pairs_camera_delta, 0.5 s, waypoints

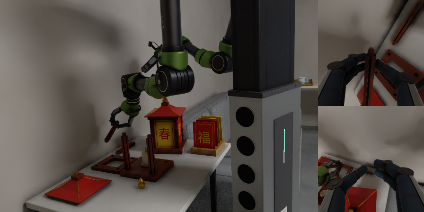R -76 -197 1449, -71 68 21, 9 -20 98, 13, tips 0 -16 145, 12 14 146, -12 14 146. L -201 86 1292, -61 66 44, 77 61 15, 13, tips 0 14 144, 12 -16 146, -12 -16 147. Base. Camera 1299, -8 -98 -19

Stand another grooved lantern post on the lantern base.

R: grip=+1 thumb thumb_x=+0 thumb_y=+0 thumb_z=+0 index index_x=+0 index_y=+0 index_z=+0 middle middle_x=+0 middle_y=+0 middle_z=+0 | L: position x=+9 y=-27 z=-39 rotation rx=-23.4 ry=+36.1 rz=+39.6 grip=-13 thumb thumb_x=+0 thumb_y=-22 thumb_z=-11 index index_x=+0 index_y=+21 index_z=-10 middle middle_x=+0 middle_y=+22 middle_z=-10 | base forward=+0 left=+0 turn_left=+0.0
